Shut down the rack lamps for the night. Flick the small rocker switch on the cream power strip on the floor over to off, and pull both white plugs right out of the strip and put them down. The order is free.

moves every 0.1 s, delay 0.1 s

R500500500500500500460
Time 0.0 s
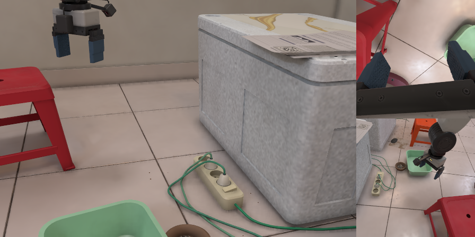C523 R441546458500600500588500453094e398346437

R507506499501502499460
R518515497501506497460
R528525494502510496500
R536530493503512494460
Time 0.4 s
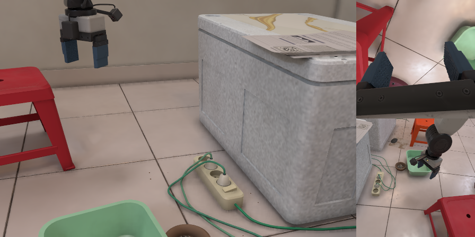C523 R448552457503600502584498446070e402353436

R539533492504513493463
R540533493504513493500
R541533492504513494500
R542533493504513494500
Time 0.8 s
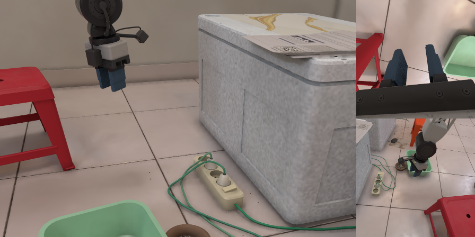C523 R463564454512599505573495432033e407365432

R541533493504513493500
R541534492504513493500
R541534492505513493500
R541533493505512493500
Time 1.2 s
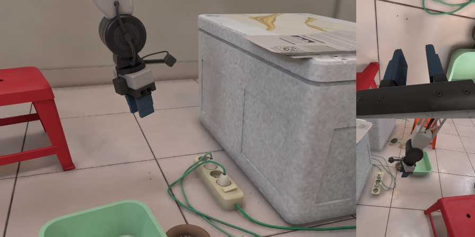C523 R482581450523597508556494417033e414388426

R541532492505512493500
R541533492505512494500
R540533492506512494500
R541532492506512493500
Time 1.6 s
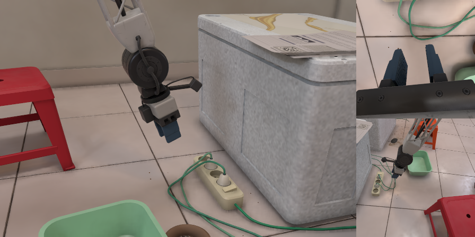C523 R498594448531594510542496409033e417403422

R536529493505510494500
R527523495504508495500
R518513497503505496500
hold
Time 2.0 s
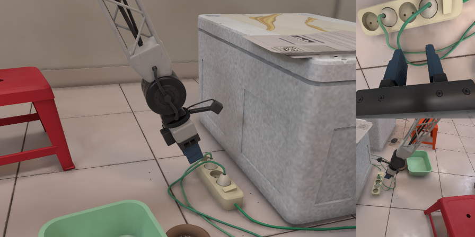C523 R512605445540591512528500404033e418424417

R503500500
R501500500500500500500
hold
hold
R505500500501500497500
